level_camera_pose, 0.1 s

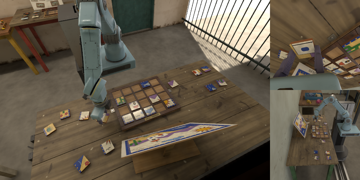R -181 590 376, 0 100 0, 21 0 98, 51. Base. Camera 656, -3 75 66, 100 4 0
R455647344500600500521500598051 B500500500

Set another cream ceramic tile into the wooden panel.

R460647348499600500556501583046
